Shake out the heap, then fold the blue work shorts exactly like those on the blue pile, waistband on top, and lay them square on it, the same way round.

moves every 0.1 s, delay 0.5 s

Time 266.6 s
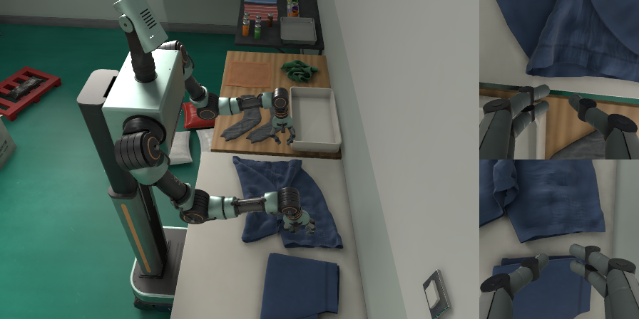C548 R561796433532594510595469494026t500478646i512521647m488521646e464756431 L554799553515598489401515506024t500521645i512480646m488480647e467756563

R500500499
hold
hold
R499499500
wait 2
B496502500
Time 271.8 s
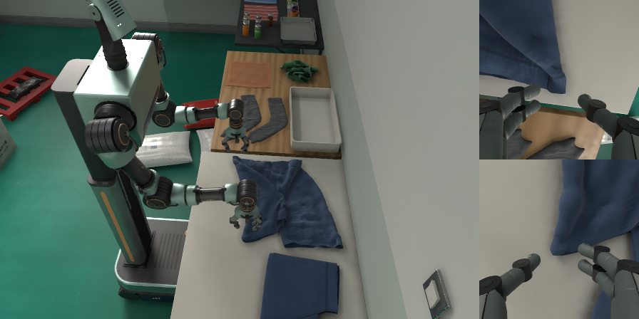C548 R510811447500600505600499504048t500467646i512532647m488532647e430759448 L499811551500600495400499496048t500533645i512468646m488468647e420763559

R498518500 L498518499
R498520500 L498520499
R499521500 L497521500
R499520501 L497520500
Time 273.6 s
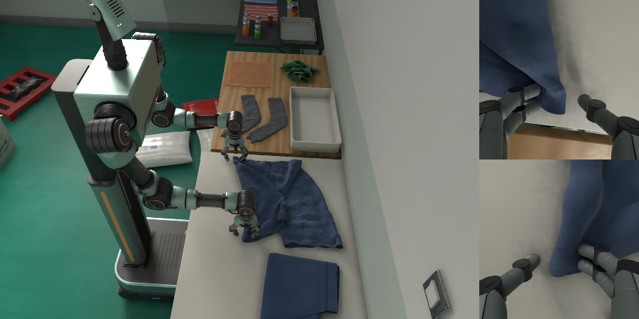C548 R509828448500600505600499504048t500467646i512532647m488532647e430760448 L498828551500600495400499496048t500533645i512468646m488468647e419763559

R499502500
hold
Rm500501501 Li500499501
hold
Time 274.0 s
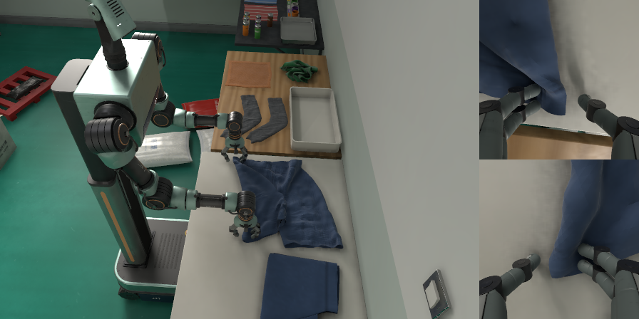C548 R509828448501600505600499504048t500467646i512532647m488532646e430760448 L498828551500600495400500496047t500533645i512468646m488468646e419763559

Rm500502501 Lm500499501
Rt500505500i500496500m500497501 Lt500496500i500504500m500503501
Ri500495500m500496501 Lt500495500i500505500m500504500
Rt500505500 Lt500495500i500505500m500505500
Rt500505500i500495500m500495500 Lt500495500i500505500m500505500
Rt500505500i500495500m500495500 Lt500495500i500505500
Rt500505500i500495500m500495500 Lt500495500i500505500m500504500
Rt500505500i500495500m500495500 Lt500495500i500505500m500504501
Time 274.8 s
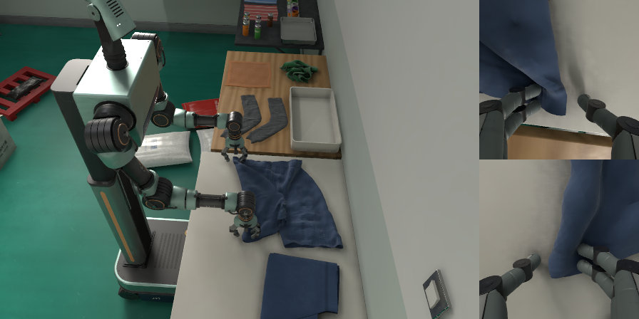C548 R510828448501600505600498504044t500469646i512530647m488530646e430760448 L498828551500600495400500496045t500531645i512470647m488469646e419763559

Rt500505500i500495500m500496500 Lt500495500i500505500m500504501
Rt500505500i500495500m500496500 Lt500495500i500505500m500504501
Rt500505500i500495500m500496501 Lt500495500i500505500m500505500
Rt500505500i500495500m500496501 Lt500495500i500505500m500505500
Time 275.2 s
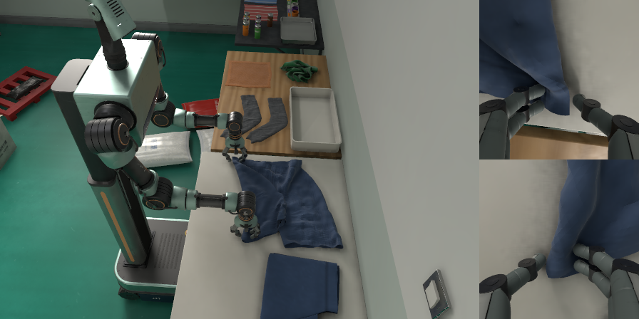C548 R510828448502600505600498504033t500475646i512525647m488526646e430760448 L498828551500600495400500496034t500525645i512474647m488474646e419763559

Rt500505500i500495500m500496501 Lt500495500i500506500m500505500
Rt500505500i500494500m500495500 Lt500495500i500506500m500505500
Rt500506500i500494500m500495500 L498503500t500495500i500506500m500505500
Rt500506500i500494500m500495500 Lt500495500i500506500m500504500
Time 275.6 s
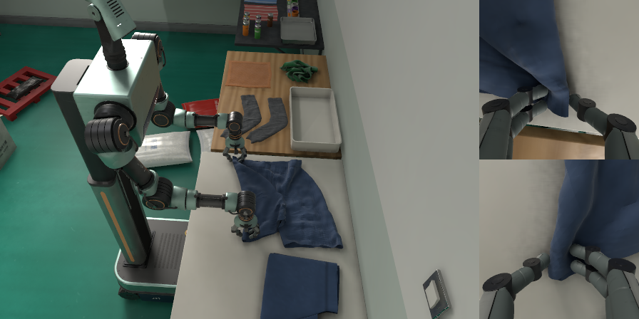C548 R510828448501600505600498504023t500481646i512521647m488522646e430760448 L498828551500600495400500496024t500520645i512479647m488478647e419763559

Rt500506499i500494499m500496500 L497502500t500495500i500506500m500504501
Rt500506499i500493499m500496500 Lt500494500i500506500m500504501
Rt500506499i500493499m500496500 Lt500494499i500507499m500505500
Ri500498499m500496500 Lt500493499i500507499m500506500
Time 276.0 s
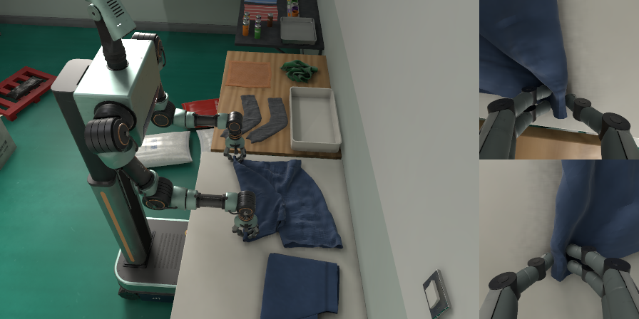C548 R510828448501600505600498504013t500486646i512516647m488517646e430760448 L498828551500600495400500496014t500514646i512483647m488482646e419763559

Rt500501499m500495500 Lt500493499i500507499m500506499
Rt500500499m500495500 Lt500498500m500505500
Rm500495500 Lt500499499i500507499m500506500
Rt500513494i500490496m500492496 L498502500i500502499
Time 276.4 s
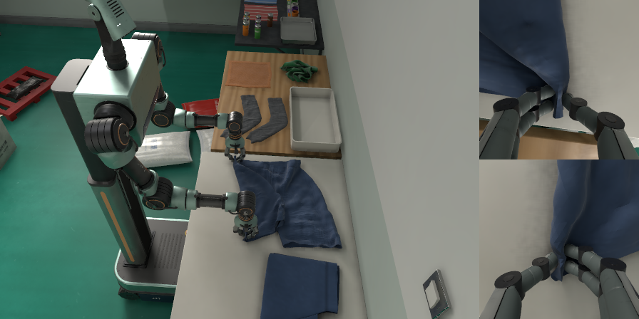C548 R510828448501600505600498504005t500491646i512513647m488513646e430760448 L498828551500600495400500496006t500510646i512488647m488486647e419763559

R497502500t500524487i500482492m500484492 Lt500490496i500506497m500505498
Rt500532480i500475488m500478488 Lt500478489i500514492m500513493
Rt500529481 Lt500469481i500523488m500520489
R498502500 Lt500467478i500525486m500523487
Ri500478489
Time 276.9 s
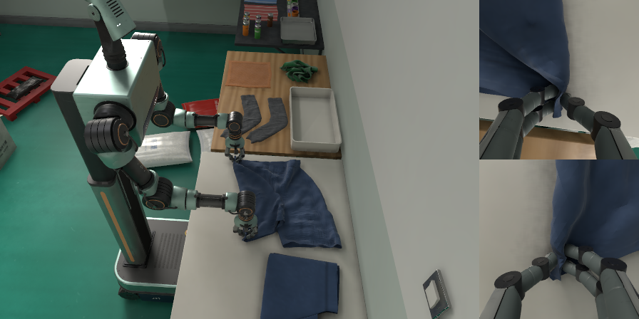C548 R510828448501600505600498504004t500490646i512514647m488510647e430760448 L498828551500600495400500496001t500509647i512492648m488490647e419763559

hold
hold
L499502501
hold
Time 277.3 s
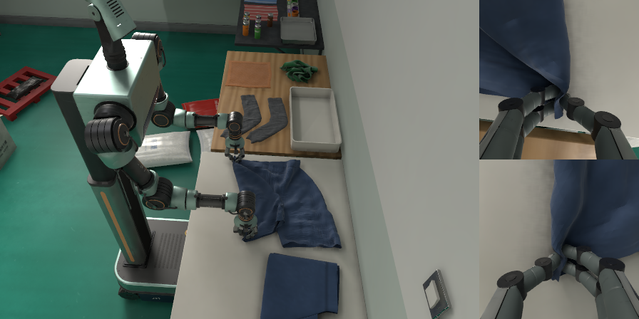C548 R510828448501600505600499504000t500495644i512510646m488509646e430760448 L498828551500600495400500496000t500507646i512493647m488492646e419763559

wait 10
R498494500499499500500 L499495500500500499500
R498486499499499499500 L499486500500500497500
R498481499500500497500 L500481500500500497500
R498479498500500497500 L500479499500500497500
R498477498500500497500 L501478499499500496500
R499477498500500497500 L502477499499500496500
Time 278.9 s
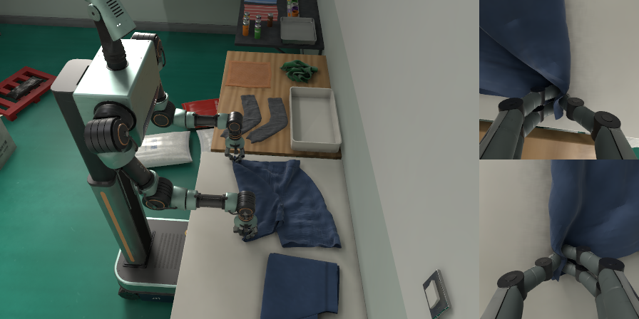C548 R510828448501600505600499504000t500495644i512510646m488509646e430760447 L498828551500600495400500496000t500507646i512493647m488492646e419763559

R500477498500500496500 L504476499500500497500
R500476498500500496500 L504476499500500497500
R499474497500500496500 L505474499499500496500
R499473497500500496500 L504473499499500495500
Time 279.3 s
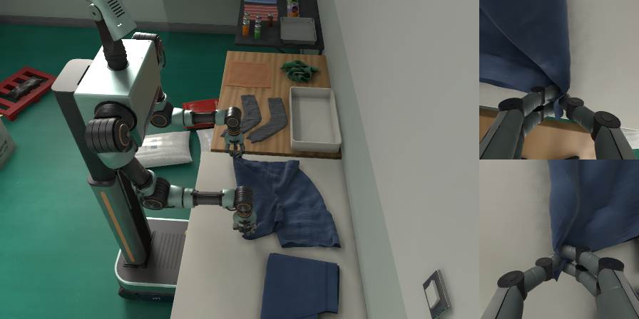C548 R509820447505600505600495504000t500496644i512509646m488509646e427760448 L498820551505600495400505496000t500507646i512493647m488492646e416763559

R499472497500500495500 L505472499500500495500
R500472497500500495500 L506472499500500495500
R501472497500501495500 L508472499499501495500
R503471497500501495500 L509472498499501495500
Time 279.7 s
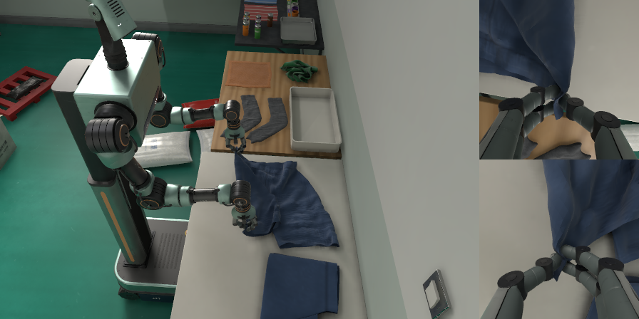C548 R510810447510599505599490504000t500496644i512509646m488509646e425761449 L500810550510599494401510496000t500506646i512493647m488492646e416763558

R503470498500501495500 L510472499500501495500
R504470497500500495500 L511471499500501495500t500469479
R505472497500500495500 L511472498499501495500
R506472497500501495500 L512473498499501494500
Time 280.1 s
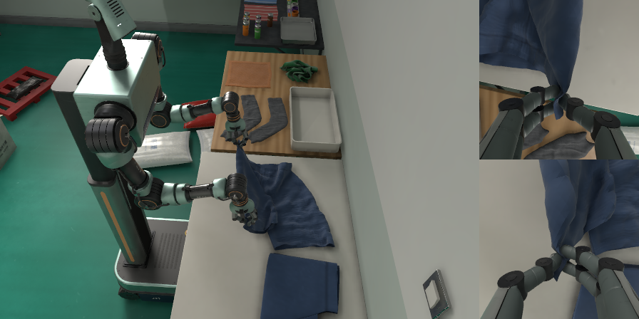C548 R510799445517598505598482504000t500496644i512509646m488509646e423761449 L503799550518598493402517496000t500506646i512493647m488492646e417763558

R506473498501501495500 L512475499500501495500
R506475498501501495500 L512475499500501495500
R507476497500501496500 L512476498500501496500
R507477497500500496500 L513478498499501496500
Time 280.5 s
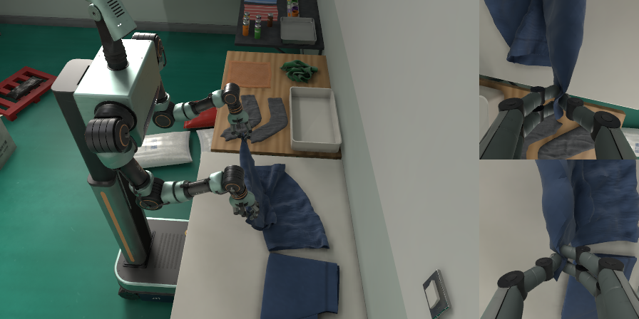C548 R512786444525597505597475503000t500496644i512509646m488509646e424761448 L508787549525597492403524498000t500506646i512493647m488492646e421763557

R507479497500500496500 L513480499499500496500
R506480497500501496500 L512481500500500496500
R506480498500501496500 L511481499500501496500
R506481498500500496500 L511481499500501496500
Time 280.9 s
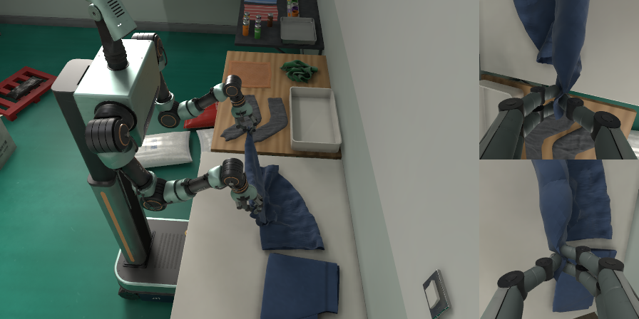C548 R515775443532595505595468501000t500496644i512509646m488509646e428760447 L514776548532594491405532499000t500506646i512493647m488492646e427762557

R507483498500500496500 L511483499500501496500
R506484498500501497500 L511485499500500496500
R503490499 L506491500
R500496499500500499500
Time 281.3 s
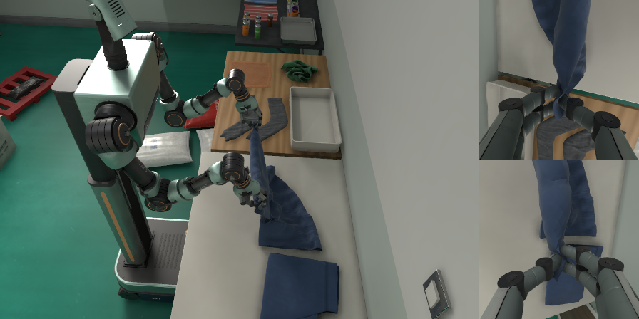C548 R519767442537593505593463501000t500496644i512509646m488509646e432759446 L520768548537592490407537500000t500506646i512493647m488492646e434761557

hold
hold
hold
hold
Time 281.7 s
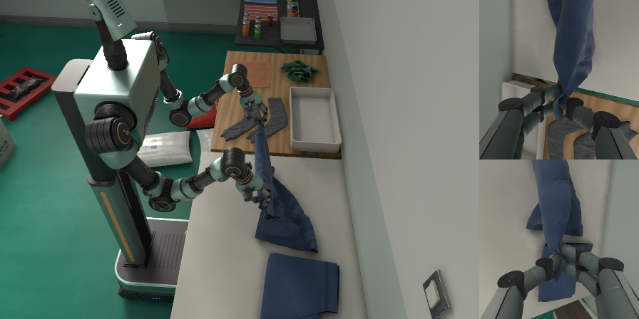C548 R522760441541591505591459500000t500496644i512509646m488509646e436758444 L526761547542590490409542500000t500506646i512493647m488492646e440759556

R499499500
hold
hold
hold
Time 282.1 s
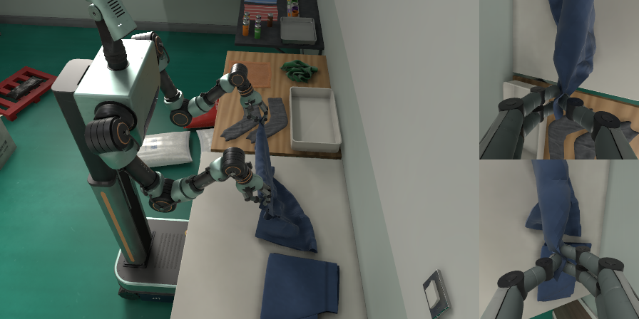C548 R522760441542591505591458500000t500496644i512509646m488509646e437757444 L526761547542590490409542500000t500506646i512493647m488492646e440759556

hold
L499498500
hold
hold
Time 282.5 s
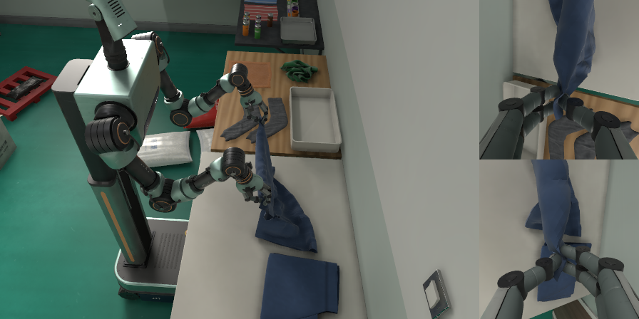C548 R522760441542591505591458500000t500496644i512509646m488509646e437757444 L526761547542590490409542500000t500506646i512493647m488492646e440759556

hold
hold
hold
hold
R502498501 L506495501500501499500
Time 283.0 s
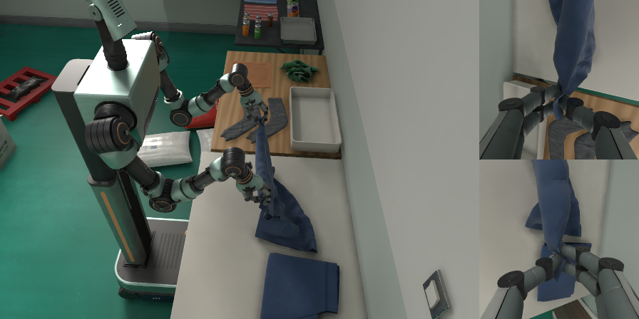C548 R522760441542591505591458500000t500496644i512509646m488509646e437757444 L526761547542590490409542500000t500506646i512493647m488492646e440759556

R506498502 L513492503500501498500
R508499503 L517490504499500498500
R508500504 L518491504499500498500
R508499504501500499500 L518490503500500497500
R508499503 L518491503500500497500
R507499503 L519492502500500497500
R507499504 L521492502500500497500
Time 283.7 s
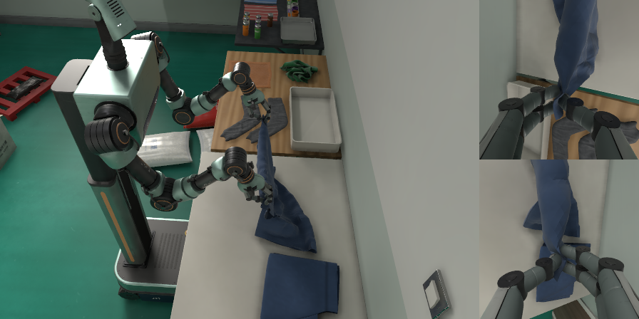C548 R524760442542591505591458500000t500496644i512509646m488509646e438757445 L530759548543590490410543501000t500506646i512493647m488492646e443758557

R508500504 L522494503500500497500
R509500505 L524496503500500497500
R509501506 L527497502
R509501506 L530497502
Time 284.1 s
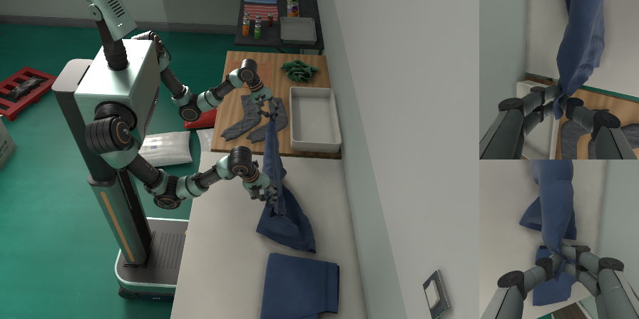C548 R528760443542591506591458500000t500496644i512509646m488509646e440756446 L538756549546588489411546501000t500506646i512493647m488492646e449755560

R509501506 L533498502
R508502507 L533498501
R506502506 L524499501
R502503503 L514501501
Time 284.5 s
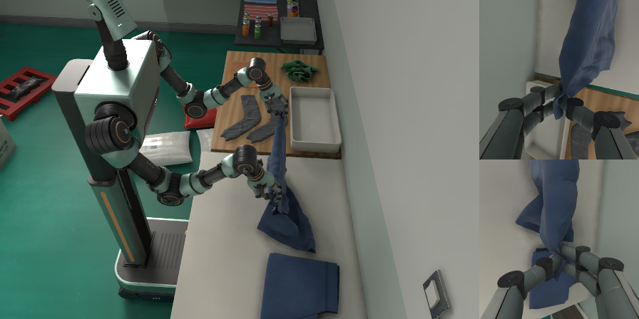C548 R532761446542591506591458500000t500496644i512509646m488509646e443754448 L549754550549587489413549501000t500506645i512493647m488492646e456752562

R496503499 L500508500
R491503497 L488517498
R488502495 L480526497
R486502495 L477529498
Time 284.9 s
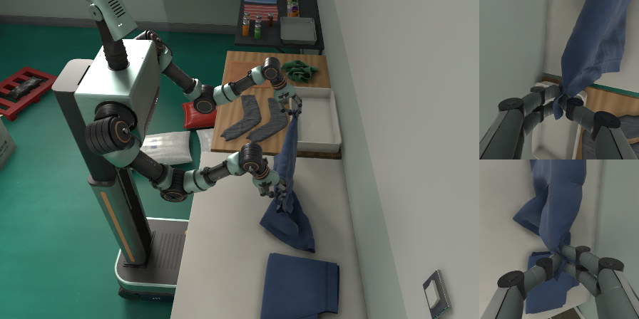C548 R537762449542591506591458500000t500496644i512509646m488509646e445753451 L563754551549587489413549501000t500506645i512493647m488492646e465745562

R486502495 L478527499500500501500
R487500496 L478523499500500502500
R487500497 L478519499500500503500
R486500498 L477517499500500503500
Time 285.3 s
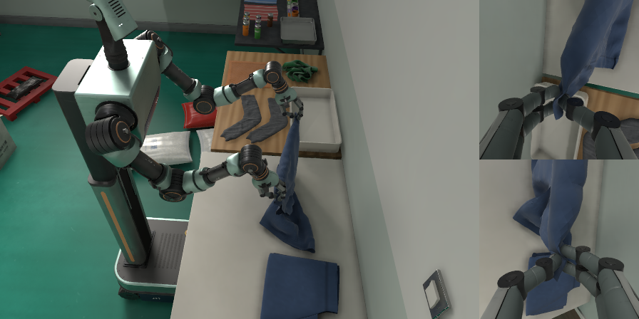C548 R535764448542590506591458500000t500496644i512510646m488509646e444753452 L563760551549586489413549501000t500506645i512493647m488492646e465746562

R485499498 L477514500500500503500
R484499498 L477514500500500504500
R484499499 L478513500
R486499499 L479512499500500502500
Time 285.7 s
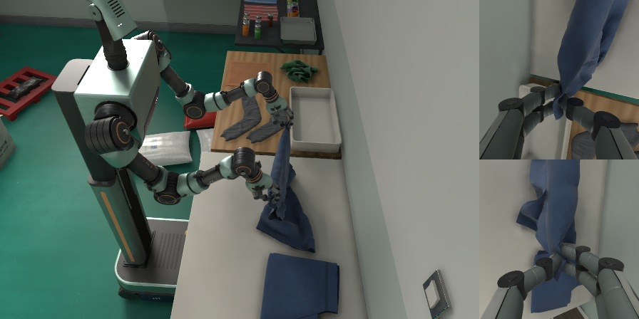C548 R530765447542590506591458500000t500496644i512510646m488509646e440756450 L553771550548587489412548501000t500506645i512493647m488492646e454753561

R486500499 L479511500
R485500499 L480510500501500501500
R485499500 L481509500
R485499500 L481509500
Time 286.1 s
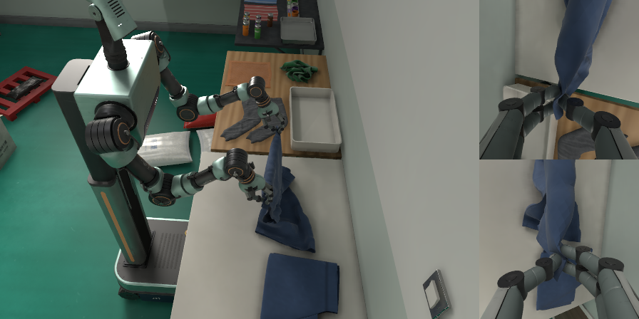C548 R524765446542590506591458500000t500496644i512510646m488509646e435758450 L544778550543590489410543500000t500506646i512493647m488492646e447757561

R485500500 L481509500
R486499500 L483507500
R491499500 L490503500
L496501500
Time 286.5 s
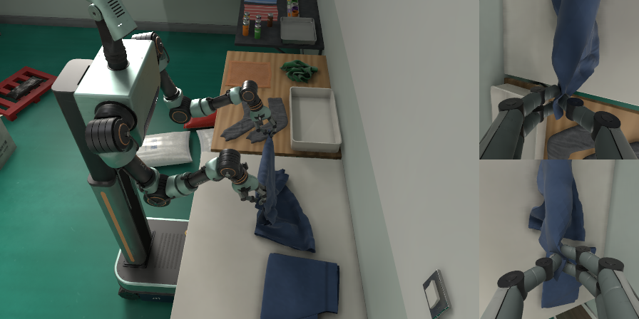C548 R518765446542590506591458500000t500496644i512510646m488509646e430759451 L536783550542590489409542501000t500506646i512493647m488492646e438760561

hold
hold
hold
hold
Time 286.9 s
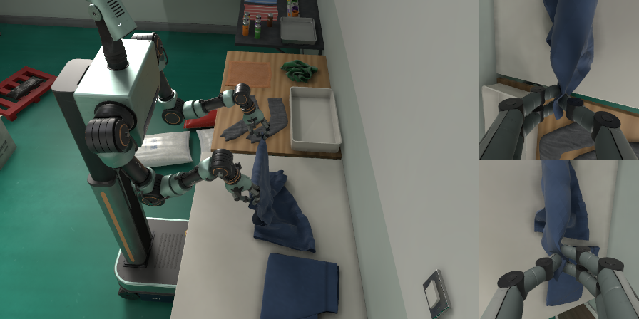C548 R513765446542590506591458500000t500496644i512509646m488509646e426760452 L529787550542590489409542501000t500506646i512493647m488492646e431762561

L498498500
hold
hold
hold
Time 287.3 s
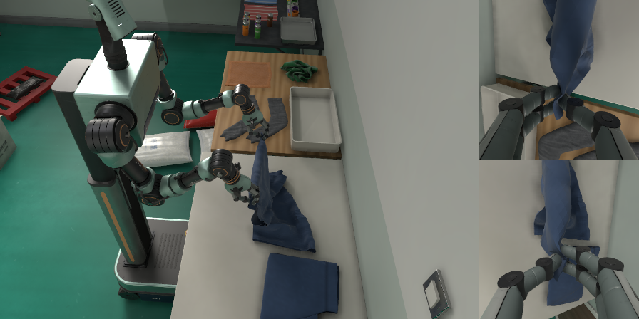C548 R513766446542591506591458500000t500496644i512509646m488509646e425760452 L529787550541590489409542501000t500506646i512493647m488492646e430762561

hold
hold
hold
hold
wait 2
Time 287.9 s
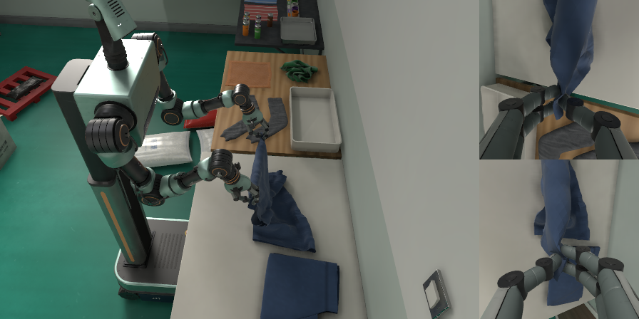C548 R513766446542591506591458500000t500496644i512509646m488509646e425760452 L528787550541590489409542501000t500506646i512493647m488492646e430762561

R490500501502500500500 L494500501
R481501502503500500500 L488500501
R477502501503500499500 L485501501
R476502502504500500500 L485501501
R476504502504500500500 L486502501
R477505501504500500500 L486503501
R477507502505499500500 L485504501
R475507502505499500500 L484504501
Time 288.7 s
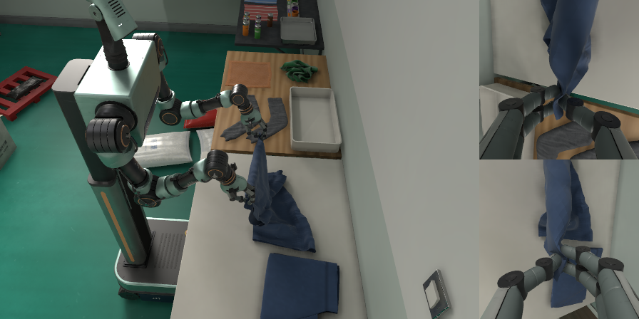C548 R508766446542590508591458499000t500496644i512509646m488509646e422761451 L526787550542590489409542501000t500506646i512493647m488492646e427762561

R474508501505500501500 L483505501
R474509501504500501500 L483505502
R474511502504501502500 L482507502
R473513502504502503500 L482509502
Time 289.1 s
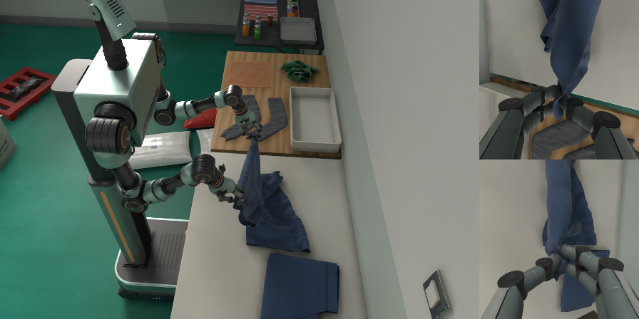C548 R498769447542590513591458496000t500496644i512509646m488509646e411763447 L520789550541590489409542501000t500506646i512493647m488492646e422763562

R473515502504502504500 L481511501
R473517502504502504500 L480512501
R473520501504502504500 L480513500
R473522501504502504500 L481515501
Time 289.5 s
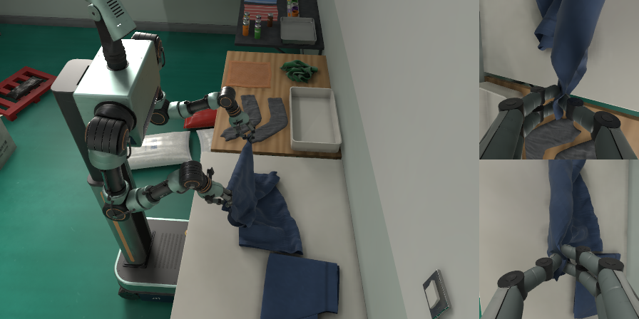C548 R488773448541589519591459494000t500496644i512510646m488509646e398763438 L513791551542590490409542501000t500506646i512493647m488492646e414763563

R475523501503502505500 L482515501500501501500
R477524501503502505500 L482515501
R480524501502503506500 L484515501501503502500
R481524501501503507500 L486515501502504504500
